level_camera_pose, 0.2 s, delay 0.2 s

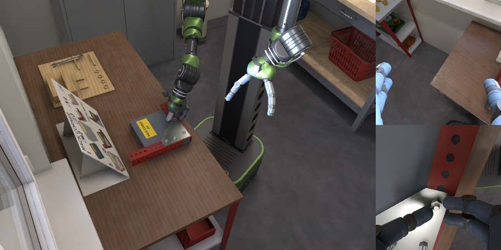R 2 1164 1073, 1 100 1, 65 -2 76, 12, tips 0 -15 129, 12 14 130, -12 14 131. L 234 795 816, -27 77 -59, -85 11 52, 126, tips 0 75 145, 12 -74 147, -12 -74 147. Base. Camera 1229, 3 74 67, 100 -4 0
R500791518501600501565498576012t500500500i500500500m500500500 L559699454473577441415511552126t500500500i500500500m500500500 B500500500

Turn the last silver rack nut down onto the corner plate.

R500791518500600499552500585005t500502500i500497500m500492500
